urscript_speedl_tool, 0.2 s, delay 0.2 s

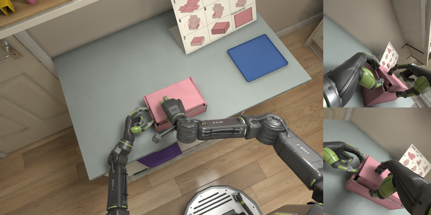R -54 913 347, -8 98 20, -37 -22 90, 60, tips 15 10 124, 24 84 125, 6 85 126, -10 40 66, -21 39 60. L -139 927 344, 89 0 45, 44 14 -89, 36, tips 16 -22 124, 23 -73 125, 6 -72 125, -10 -40 66, -22 -39 60. Base. Camera 1867, -8 92 38, 100 9 0

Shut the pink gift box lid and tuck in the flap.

speedl(in_tool([0.000, 0.000, 0.000, 0.00, 0.00, 0.00]), a=5) # right
rq_move(103) # right
set_thumb([0.000, 0.000, 0.000]) # right
set_index([0.000, 0.000, 0.000]) # right
set_middle([0.000, 0.000, 0.000]) # right
set_ring([0.000, 0.000, 0.000]) # right
set_little([0.000, 0.000, 0.000]) # right
speedl(in_tool([0.000, 0.000, 0.000, 0.00, 0.00, 0.00]), a=5) # left
rq_move(130) # left
set_thumb([0.000, 0.005, -0.002]) # left
set_index([0.000, 0.000, 0.000]) # left
set_middle([0.004, -0.022, 0.007]) # left
set_ring([0.000, 0.000, 0.000]) # left
set_little([0.000, 0.000, 0.000]) # left
set_base([0.000, 0.000, 0.00])
